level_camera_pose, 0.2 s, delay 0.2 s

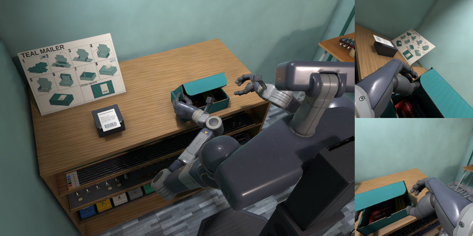R 272 820 907, -64 70 32, 28 -18 94, 40, tips 15 19 124, 24 75 126, 6 74 125, -10 41 66, -21 39 59. L 25 890 922, -12 21 97, 99 10 10, 0, tips 17 -38 124, 24 -52 125, 3 -50 125, -10 -43 56, -22 -41 51. Base. Camera 1839, 1 75 66, 100 -1 0
R568705477436570532528482594040t500500500i500500500m500500500r500500500l500500500 L506722481488521597599510510000t500500500i500500500m500500500r500500500l500500500 B500500500

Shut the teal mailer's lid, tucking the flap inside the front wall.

R552702483460589521496475597040m500501500 L507723481489523597599510509000t497476489i497512495m502511494l501501501
